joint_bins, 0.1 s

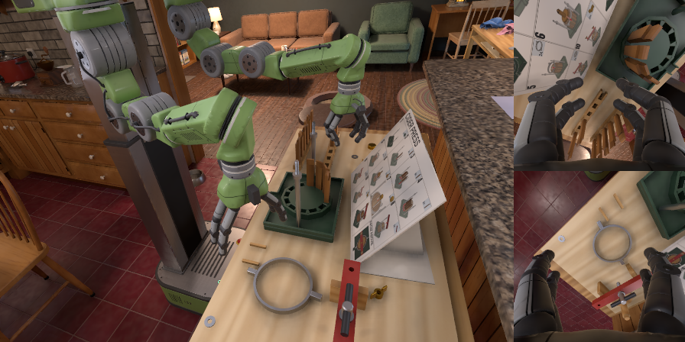R joints 24 0 87 23 124 143 46, 510 -391 231, 0 0 -100, 60 80 0, 126, tips 18 -74 147, 18 74 147, -18 74 147, -18 -74 147. L joints -14 40 42 21 46 -128 90, 653 50 214, 1 -1 -100, -87 -50 0, 47, tips 18 31 147, 18 -32 147, -18 -31 147, -18 31 147. Torso joints 745. Base. Camera 716 -755 668, -35 74 -58, 93 35 -11

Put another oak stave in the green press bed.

128 128 128 128 128 128 128 255 128 128 128 128 128 128 128 128 128 128 128 128 136 113 138 139 134 118 93 94 128 128 128 128 128 128 128 128 128 128 128 128 128 128 128 128
